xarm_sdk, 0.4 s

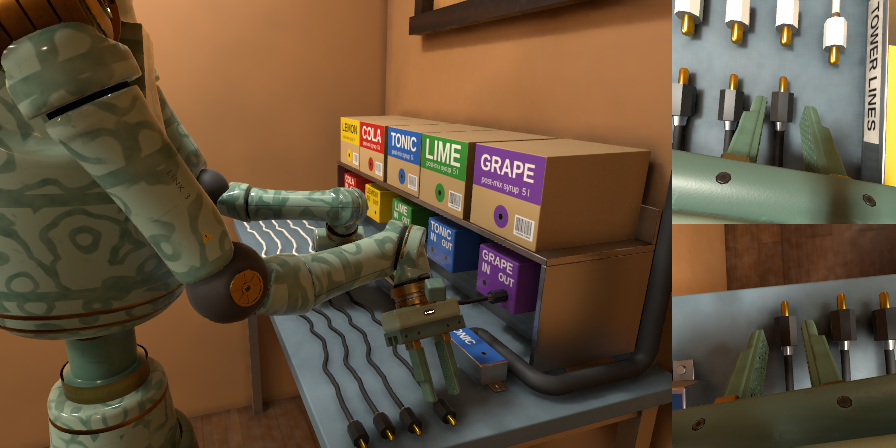R 465 -237 840, 6 -54 -84, -99 -13 1, 31. L 465 250 840, 7 53 -84, 99 -14 0, 31. Base. Camera 150 -733 1253, 29 91 -28, 95 -31 -1
right.set_servo_cartesian([464.8, -236.8, 839.6, 179.4, -32.9, -82.2])
right.set_gripper_position(237)
left.set_servo_cartesian([465.5, 250.0, 840.2, -179.7, -32.5, 82.0])
left.set_gripper_position(237)
base.move(0.0, 0.0, 0.0)

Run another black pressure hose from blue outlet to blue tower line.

right.set_servo_cartesian([465.2, -241.7, 817.8, 179.4, -32.8, -82.2])
left.set_servo_cartesian([465.0, 255.6, 817.8, -179.8, -32.4, 81.9])
base.move(0.2, 0.0, 0.0)
